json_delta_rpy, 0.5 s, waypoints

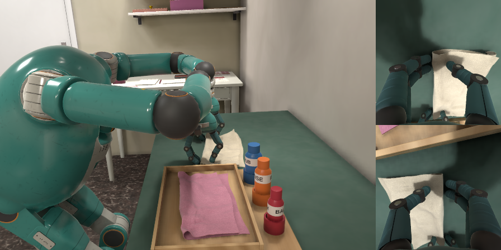R 451 -72 797, 4 -1 -100, -99 13 -4, 29, tips 0 -24 146, 12 22 146, -12 22 146. L 477 122 797, 4 -1 -100, 99 -14 4, 29, tips 0 24 145, 12 -22 146, -12 -22 146. Base. Camera 419 -942 1196, -1 95 -32, 100 0 -4

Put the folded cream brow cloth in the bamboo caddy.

{"right": {"position": {"x": 3.8, "y": -0.2, "z": -1.4}, "rotation": {"roll": 0.0, "pitch": -0.1, "yaw": -0.1}, "grip": 0.08, "thumb": {"thumb_x": 0.0, "thumb_y": 12.4, "thumb_z": 0.0}, "index": {"index_x": 0.0, "index_y": -10.1, "index_z": 0.4}, "middle": {"middle_x": 0.0, "middle_y": -10.1, "middle_z": 0.6}}, "left": {"position": {"x": 3.4, "y": -0.2, "z": -1.5}, "rotation": {"roll": -0.2, "pitch": -0.2, "yaw": 0.1}, "grip": 0.09, "thumb": {"thumb_x": 0.0, "thumb_y": -11.0, "thumb_z": 0.0}, "index": {"index_x": 0.0, "index_y": 10.3, "index_z": 0.3}, "middle": {"middle_x": 0.0, "middle_y": 10.3, "middle_z": 0.4}}, "base": {"forward": 0.1, "left": 0.1, "turn_left": 0.0}}
